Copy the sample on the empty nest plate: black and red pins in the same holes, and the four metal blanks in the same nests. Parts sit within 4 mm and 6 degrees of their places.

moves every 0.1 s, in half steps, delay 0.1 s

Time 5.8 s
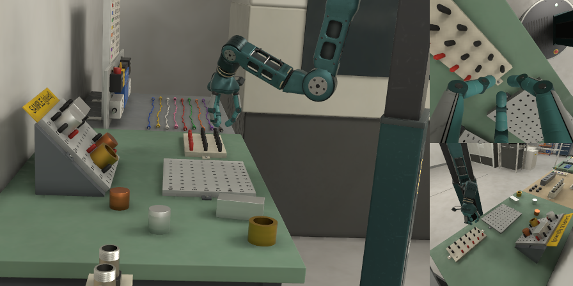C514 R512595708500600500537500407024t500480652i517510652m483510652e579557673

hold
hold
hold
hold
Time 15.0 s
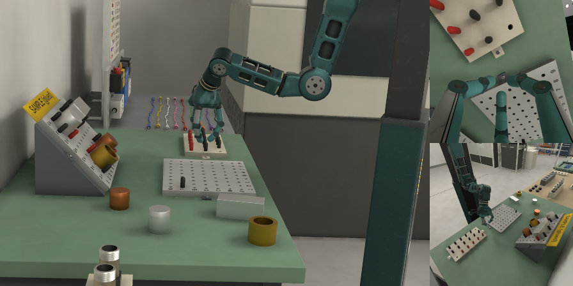C514 R499603692500600499558499418023t500480652i517510653m483510652e574556671

R511542567
R505548536
R500542512
R500524500
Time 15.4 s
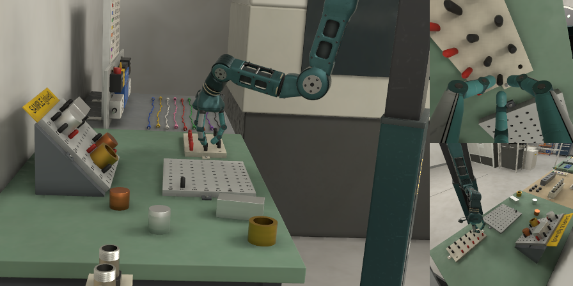C514 R501611707500600499558499418023t500480652i517510653m483510652e574556674

hold
hold
R500500500
Rt500502500i498499500m501499500
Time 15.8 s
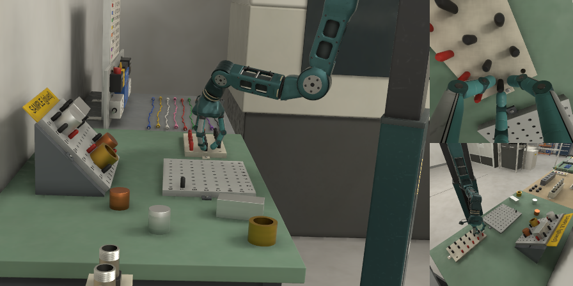C514 R501614707500600500558500418023t500480652i517510653m483510652e575556674

Rt500504500i495497500m504498500
Rt500504500
Rt500504500i495497500m504498500
Rt500504500i495497500m504498500
Rt500504500m504498500
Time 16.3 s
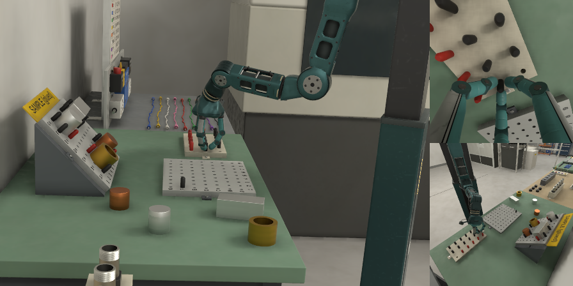C514 R501614707500600500558500418014t500485652i512507653m486508652e575556674

Rt500503499i495497497m504498498
Rt500512493i484491489m515491490
R500498500t500519488i475486481m524486482
R500490500t500518490i477487483m522487484
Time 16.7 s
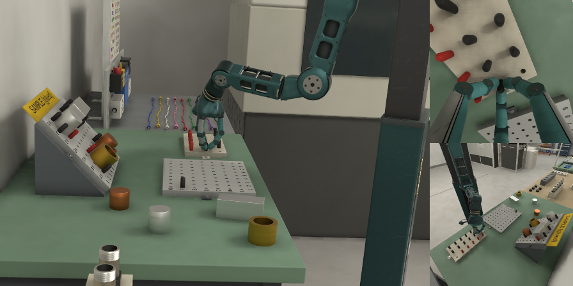C514 R501614707500600500558500418007t500487652i509505652m489506652e575556674

R500476500t500518489i476486482m523487483
R500456498t500519489i476486481m524486482
R497442490
R489446459
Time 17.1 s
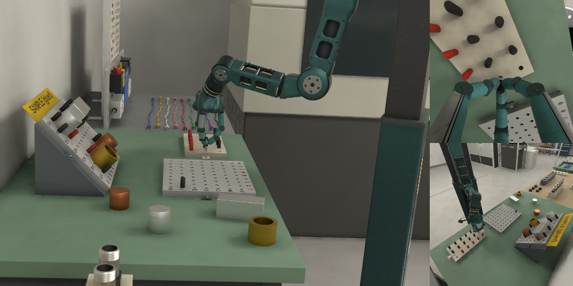C514 R501609707500600500558500418005t500488651i509505651m490506651e575556674

R480460426t500521486i473484478m527484479
R476480404500498500500t500522486i472484477m528484478
R475494398
R475500396t500523486i471483476m529483477
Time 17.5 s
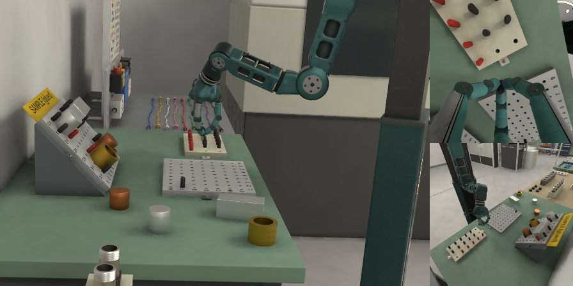C514 R497600693499600500558501419005t500489651i508505651m490506651e572556672

R473500397t500523485
R473500397
R475500398
R475500398
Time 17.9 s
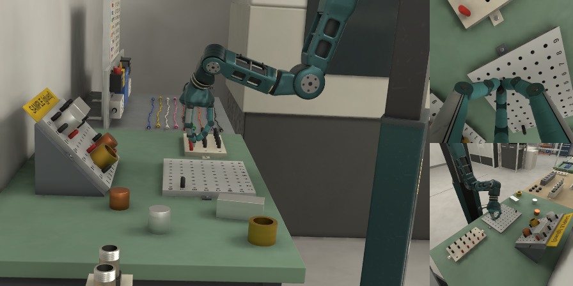C514 R492600670499600501558501419005t500489651i508505651m490506651e566554666

R475500398
R473500397
R475500396500498500500
R475500396
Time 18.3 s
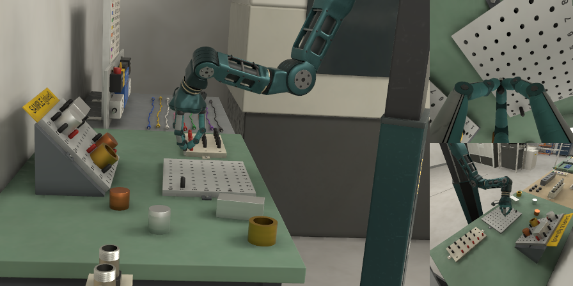C514 R486600647500600501558501419005t500489651i508505651m490506651e557550657

R475502400
R477516414
R481534432
R491542459498498500500
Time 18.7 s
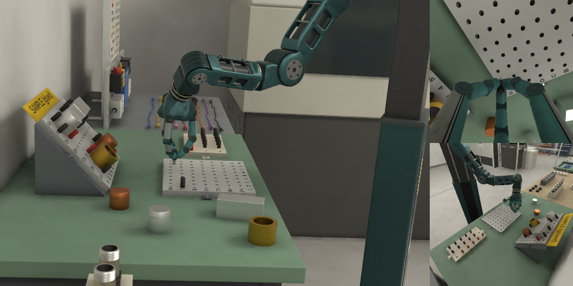C514 R480601626500600501559501419005t500489651i508505651m490506651e548542645

R498538486
R500522500498500500500
hold
R500500502i472484477m528483477
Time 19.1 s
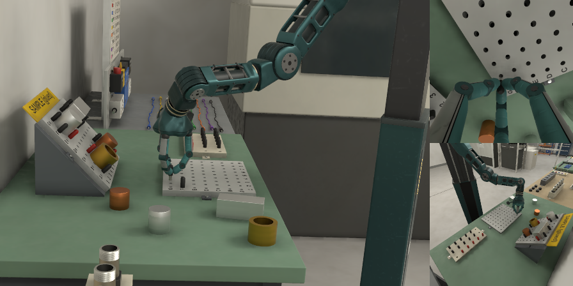C514 R479609620500600501559500420005t500489651i508505651m490506651e544539641

hold
hold
R502504502
R502508504
